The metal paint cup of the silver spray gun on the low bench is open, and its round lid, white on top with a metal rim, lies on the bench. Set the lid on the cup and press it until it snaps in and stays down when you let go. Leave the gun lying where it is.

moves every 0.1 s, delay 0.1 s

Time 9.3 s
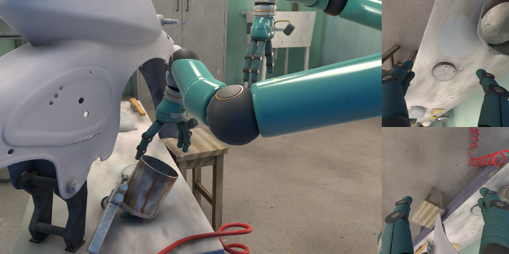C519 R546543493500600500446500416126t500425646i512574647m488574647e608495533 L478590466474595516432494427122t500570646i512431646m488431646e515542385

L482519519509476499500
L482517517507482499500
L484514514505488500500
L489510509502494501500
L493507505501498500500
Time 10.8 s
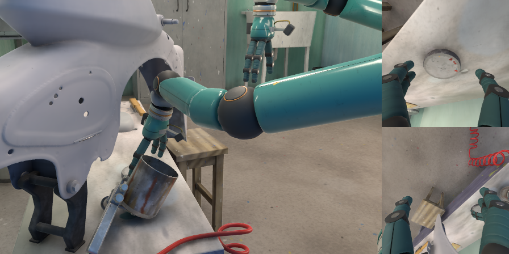C519 R546544493500600500446500416126t500425646i512574647m488574647e608495533 L466603477471594518458504409118t500568646i512433647m488433647e521544402

L488516511500500500500t500497501i500503501m500503501
L491515507t500500499i500501499m500501499
L494512504t500499500i500502500m500502500
L497508502t500496501i500504501m500504501
Lt500500499i500499500m500499500
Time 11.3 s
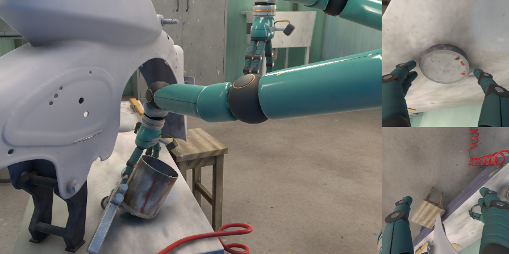C519 R546544493500600500446500416126t500425646i512574647m488574647e608495533 L462610481471594517458504409112t500565646i512436647m488436647e526542414

L500501500t500501499
hold
Lt500497499i500502499m500502499
Lt500488500i500511500m500511500
Lt500488500
Lt500490500i500512500m500512500
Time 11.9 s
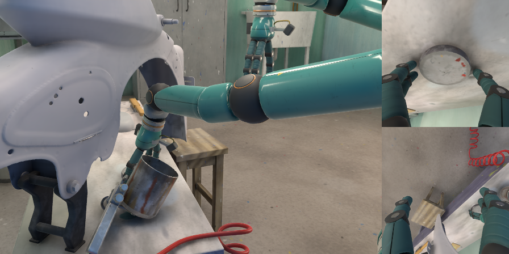C519 R546543493500600500446500416126t500425646i512574647m488574647e608495533 L462610481471594518458504409100t500559645i512441647m488441647e526542414

Lt500502501i500499500m500499500
Li500502500m500501500
Lt500497502i500503501m500502501
Lt500496501i500505501m500505501
Lt500493500i500507500m500507500
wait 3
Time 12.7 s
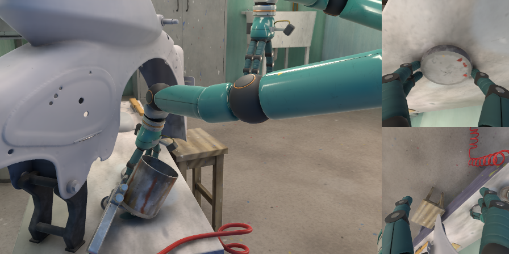C519 R546544493500600500446500416126t500425646i512574647m488574647e608495533 L462610481471594518458504409095t500559646i512446647m488447647e526542414

Lt500493501
L500499500
L500496500
L501493499
L503488498
L505485497
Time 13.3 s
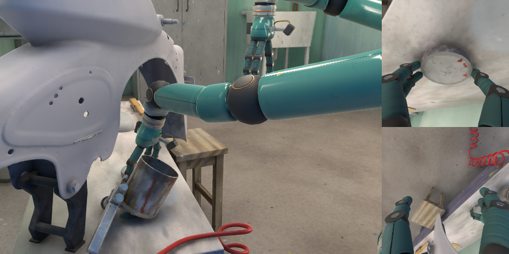C519 R546544493500600500446500416126t500425646i512574647m488574647e608495533 L463607481471594518458504409095t500559646i512446647m488447647e524542411

L505486497
L503490498
hold
L500499500
hold
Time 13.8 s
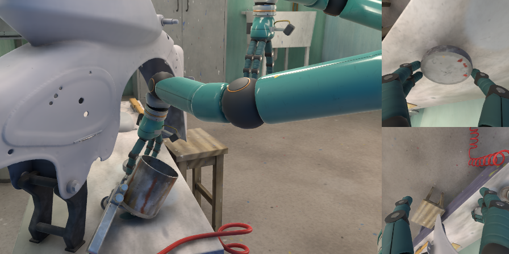C519 R546544493500600500446500416126t500425646i512574647m488574647e608495533 L464603480471594518458504409095t500559646i512446647m488447647e522542407

hold
L504496498500500501500
L508491495500500502500
L512484490499500504500
L516478485498500506500
L520473480498500507500
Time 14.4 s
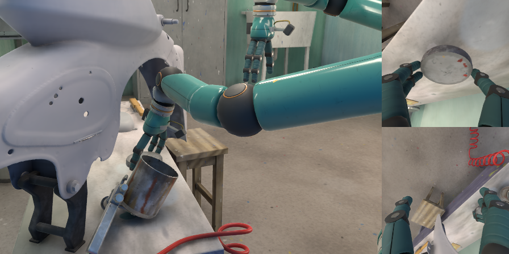C519 R546544493500600500446500416126t500425646i512574647m488574647e608495533 L468597477466593517458501409095t500559646i512446647m488447647e520543400

L521469476498500508500
L520468473498500508500
L519469470498500508500e491490466
L517473467498500507500e492489466
L515476464497500507500
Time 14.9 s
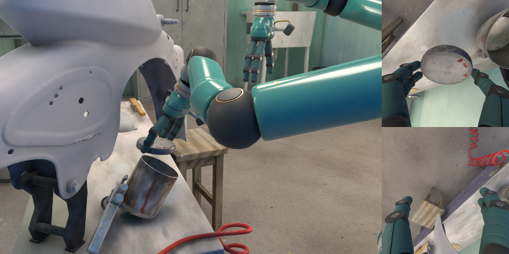C519 R546544493500600500446500416126t500425646i512574647m488574647e608495533 L478580461452587514459492409095t500559646i512446647m488447647e514542381

L513481463497500507500
L511487463498500507500
L508495465498500505500
L506500468498500503500
L504503475499500502500
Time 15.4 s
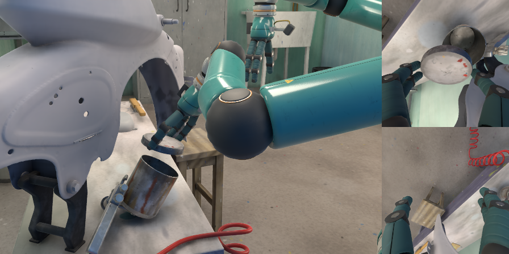C519 R546543493500600500446500416126t500425646i512574647m488574647e608495533 L484573440442580512460484410095t500559646i512446647m488447647e513537359

L503504481499500501500
L501504487
L500503492
hold
hold
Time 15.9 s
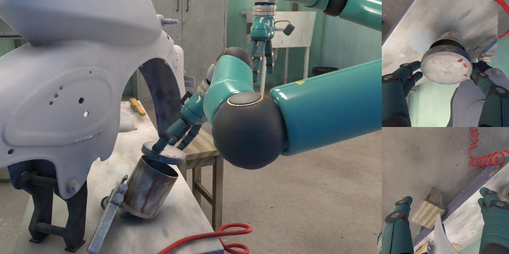C519 R546544493500600500446500416126t500425646i512574647m488574647e608495533 L484575433441580511460483410095t500559646i512446647m488447647e514537352

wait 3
L498503499500500501500
L496505499
L495506499
L496506499
L498505499
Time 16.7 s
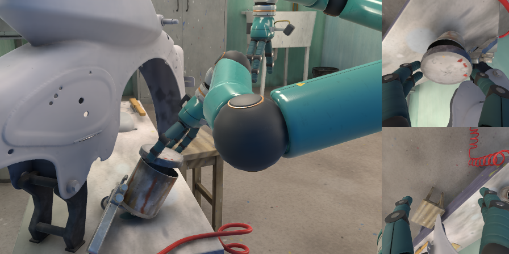C519 R546544493500600500446500416126t500425646i512574647m488574647e608495533 L483577433440579511460482410095t500559646i512446647m488447647e514537352

L498504499
L500504500
L502503500500500501500
L503503501500501502500
L503504501499500504500e500500502
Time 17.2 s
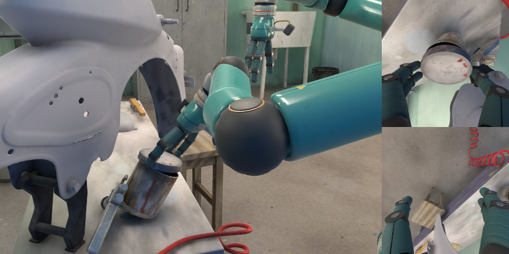C519 R546544493500600500446500416126t500425646i512574647m488574647e608495533 L483579433439579511460482410095t500559646i512446647m488447647e515539351

L502504501498500506500
L501504501498500507500
L501505500497500507500
L501504500497500507500
L500503500498500507500
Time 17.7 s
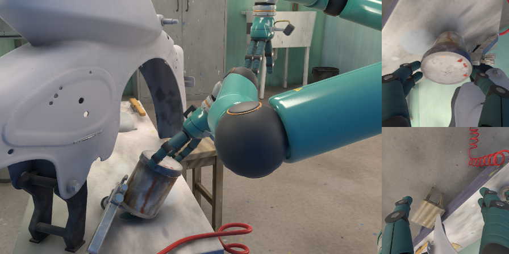C519 R546544493500600500446500416126t500425646i512574647m488574647e608495533 L483581433431572508463474411095t500559646i512446647m488447647e515541354

L499503500499500506500
hold
hold
hold
L500500500t500496500i500503500m500502500
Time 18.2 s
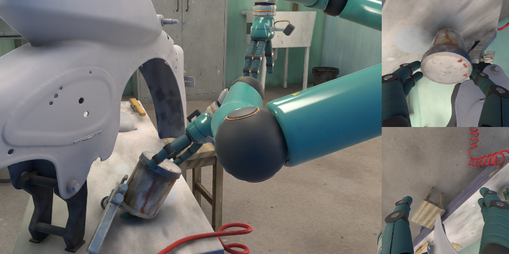C519 R546544493500600500446500416126t500425646i512574647m488574647e608495533 L483582433426567508464471411095t500559646i512446646m488447647e515542354

Lt500501500i500501500m500499500
Lt500502500i500499500m500498500
Lt500503500i500497500m500497500
Lt500504500i500496500m500496500
Li500494500m500494500
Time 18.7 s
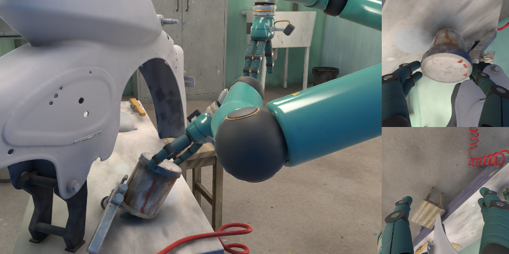C519 R546543493500600500446500416126t500425646i512574647m488574647e608495533 L483582433426567507464471411100t500561646i512444646m488445647e515542354

Lt500501500i500496500m500495500
Lt500499500
hold
Lt500499500
L501499500500499499500
L501497500501498498500
L502493501502497495500
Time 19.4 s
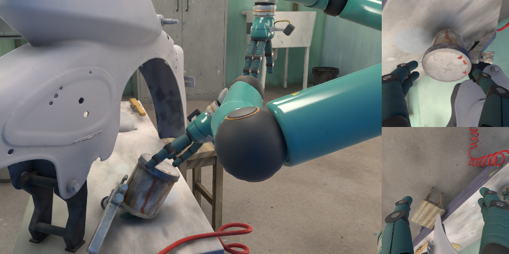C519 R546544493500600500446500416126t500425646i512574647m488574647e608495533 L483582433427568507465472411106t500562646i512440647m488440647e515542355

L504490502503494492500
L505489502504492490500t500491500i500509500m500508500
L504490502505492490500t500488500i500512500m500512500
L502491501505491489500t500489500i500512500m500512500
L501492501504490489500t500493500i500512500m500512500
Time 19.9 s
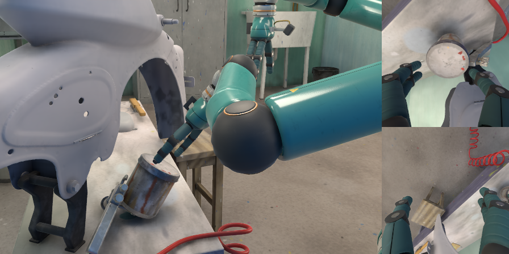C519 R546543493500600500446500416126t500425646i512574647m488574647e608495533 L485577434438578503473483405089t500554646i512448647m488448647e514541357

L500494500504490489500t500496500i500511500m500511500
L500496500504491489500t500496500i500505500m500505500
L499497500503491490500t500494500i500505500m500505500
L498498500502490490500t500492500
L497500499502489490500t500501500i500503500m500503500
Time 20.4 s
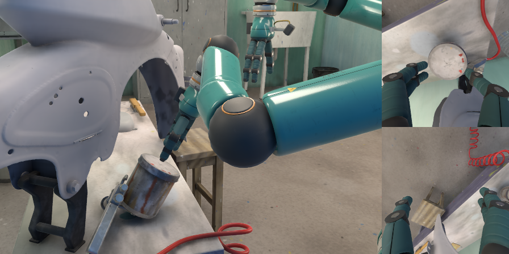C519 R546543493500600500446500416126t500425646i512574647m488574647e608495533 L486575434455589498488492401070t500546646i512459647m488459647e513540361

L497502499502489490500t500500499e498498507
L497502499502490490500t500499500
L497503500501490491500t500494500i500503500m500503500e501508510
L498503500501492492500t500497500i500501500m500501500e503513512
L499504500500494494500t500498500i500502500m500502500
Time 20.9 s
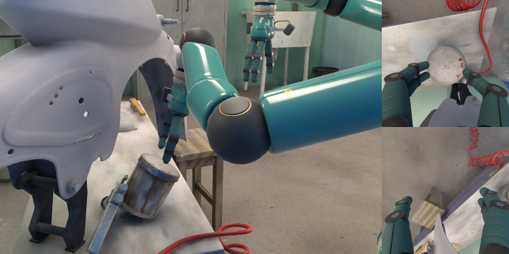C519 R546543493500600500446500416126t500425646i512574647m488574647e608495533 L484576433475597494508496400062t500541646i512462647m488462647e513543367

L499502499500496497500t500499500i500499500m500499500
Le501504502
hold
hold
hold
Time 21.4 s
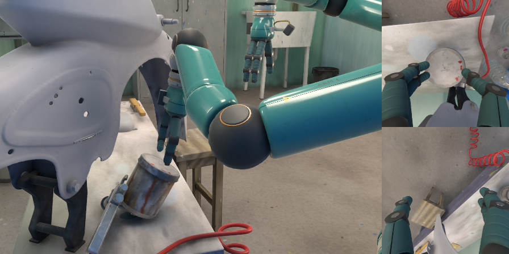C519 R546544493500600500446500416126t500425646i512574647m488574647e608495533 L484577433478597493512495401062t500541646i512462647m488461647e514544369

hold
L499502500
L498505500
L497507500
L497508500501501501500
L497508500
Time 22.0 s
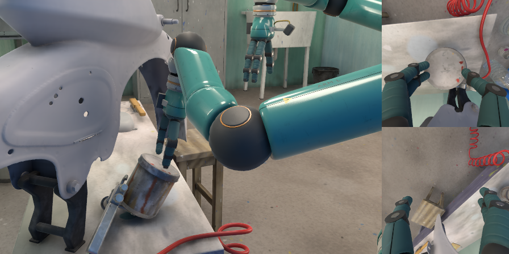C519 R546543493500600500446500416126t500425646i512574647m488574647e608495533 L483579433477597493511496401062t500541646i512461647m488461647e514545368

L497508499500500500500
L498508499
L497511499t500499500
L497513499
L497514498
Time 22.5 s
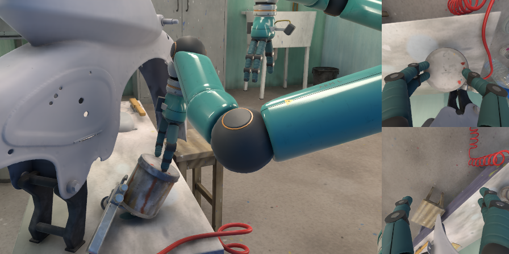C519 R546543493500600500446500416126t500425646i512574647m488574647e608495533 L483580433476597494511496401063t500542645i512461647m488462646e514546368

L497514498m500498501
Lt500497501
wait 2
Lt500497501
L499513499t500496501m500497502
hold
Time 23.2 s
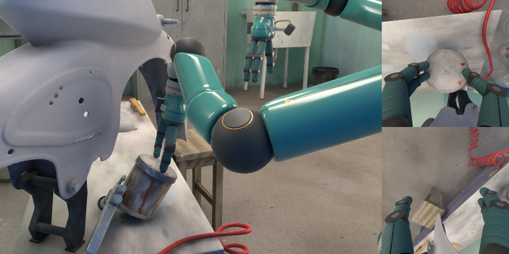C519 R546543493500600500446500416126t500425646i512574647m488574647e608495533 L482581433476597493511495401063t500541645i512461647m488462646e514546368

L499514499
hold
Lt500496501
Lm500497501
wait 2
L499513499t500496500m500497501
L500510499
L502504500501501499500t500496500
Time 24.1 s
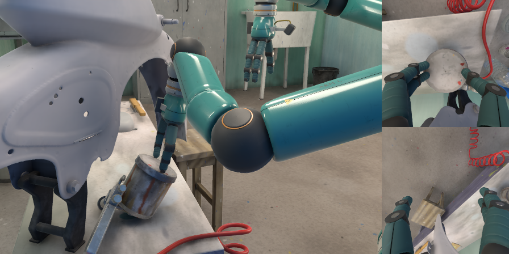C519 R546543493500600500446500416126t500425646i512574647m488574647e608495533 L482581433476597492511495401062t500540646i512461647m488460647e514546368

L503497500501502500500t500501501i500495500m500493500
L504489501502505502500t500512501i500487500m500486499
L505482501502507505500t500523500i500479500m500481499
L507480501502509507500t500529499i500477500m500477499
L508480500501511508500t500525499i500477500m500479500
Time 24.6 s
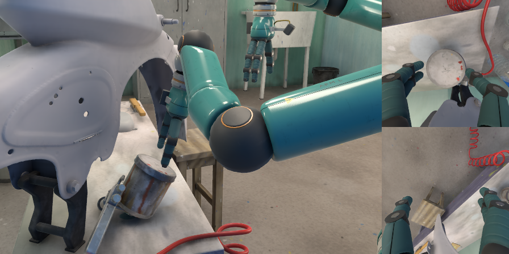C519 R546543493500600500446500416126t500425646i512574647m488574647e608495533 L484574433469595498501498400099t500558647i512443647m488441647e514544365

L512478499501513509500i500484500m500485500
L516475498501513510500t500507500i500490500
L520473497500512510500t500505500i500497500m500498500
L523472496500512510500t500502500
L523473496500511509500e498484491
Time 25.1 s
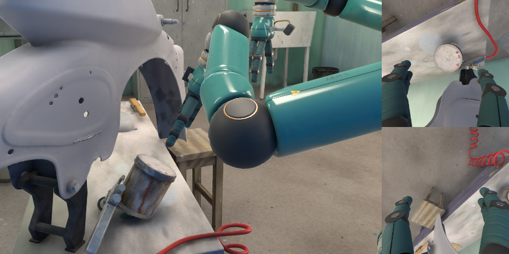C519 R546543493500600500446500416126t500425646i512574647m488574647e608495533 L493560432452587509478498403126t500576646i512426647m488426647e513539359

L521477497500509508500e497478491
L515484497499506506500e498482495
L509490498499504503500
L504496499500502501500
hold
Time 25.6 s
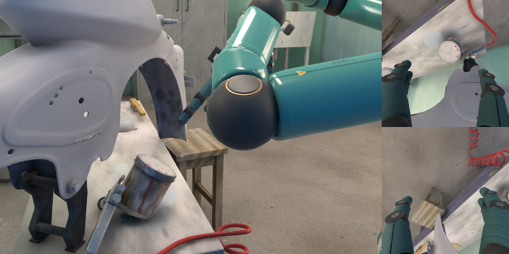C519 R546543493500600500446500416126t500425646i512574647m488574647e608495533 L501552431445582514467495406126t500575646i512427647m488426647e512532356

hold
hold
hold
hold
hold
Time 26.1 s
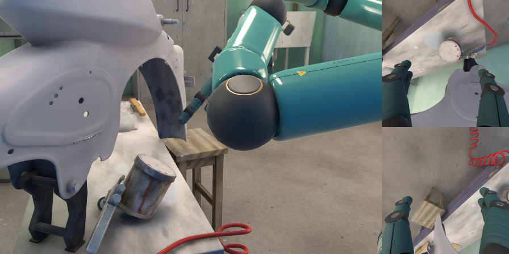C519 R546543493500600500446500416126t500425646i512574647m488574647e608495533 L500552431445582514468495406126t500575646i512427647m488426647e512532356

hold
hold
hold
hold
hold
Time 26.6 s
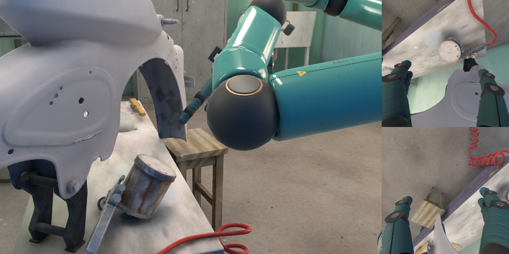C519 R546543493500600500446500416126t500425646i512574647m488574647e608495533 L500552431445582514468495406126t500575646i512427647m488426647e512532356

done
